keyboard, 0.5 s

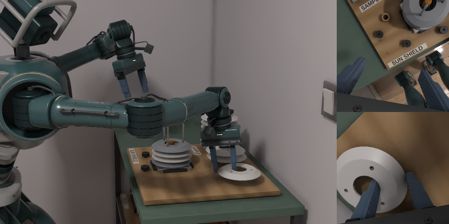R 165 528 1390, 13 99 -3, -96 14 22, 42. L -102 361 1629, 26 97 -3, -53 11 -84, 85. Base. Camera 582, 0 25 97, 100 0 0

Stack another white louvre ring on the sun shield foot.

R> r13 x15 L> a37 r17 w41 k2 q5 l5 z25
